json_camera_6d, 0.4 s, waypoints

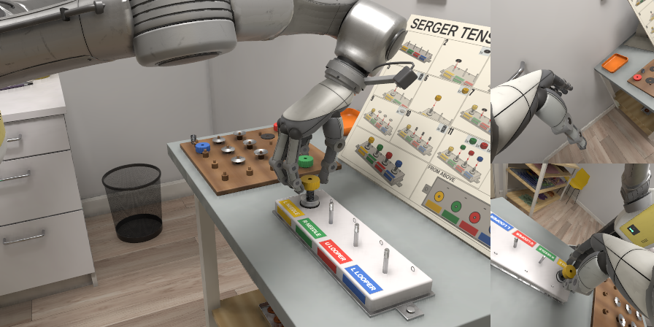R 99 23 754, 3 90 43, -93 19 -32, 31, tips 15 27 134, 26 74 136, 6 75 135, -11 44 71. L -91 -388 1198, 4 91 41, -97 13 -20, 104, tips 9 10 133, 25 -112 135, 6 -113 135, -11 -113 131. Base. Camera 1222, -4 -91 -41
{"right": {"position": [0.099, 0.023, 0.754], "rotation": [0.373, 0.389, -0.843, -0.927, 0.189, -0.323], "gripper": 0.031, "thumb": [0.015, 0.027, 0.134], "index": [0.026, 0.074, 0.136], "middle": [0.006, 0.075, 0.135], "ring": [-0.011, 0.044, 0.071]}, "left": {"position": [-0.091, -0.388, 1.198], "rotation": [0.237, 0.390, -0.890, -0.971, 0.129, -0.202], "gripper": 0.104, "thumb": [0.009, 0.010, 0.133], "index": [0.025, -0.112, 0.135], "middle": [0.006, -0.113, 0.135], "ring": [-0.011, -0.113, 0.131]}, "base": [0.000, 0.000, 0.000]}

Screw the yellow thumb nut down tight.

{"right": {"position": [0.101, 0.024, 0.752], "rotation": [0.422, 0.361, -0.832, -0.906, 0.207, -0.370], "gripper": 0.032, "thumb": [0.015, 0.027, 0.134], "index": [0.027, 0.074, 0.136], "middle": [0.006, 0.075, 0.135], "ring": [-0.011, 0.044, 0.071]}, "left": {"position": [-0.091, -0.388, 1.198], "rotation": [0.237, 0.390, -0.890, -0.971, 0.130, -0.202], "gripper": 0.104, "thumb": [0.009, 0.010, 0.133], "index": [0.025, -0.112, 0.135], "middle": [0.006, -0.113, 0.135], "ring": [-0.011, -0.113, 0.131]}, "base": [0.000, 0.000, 0.000]}
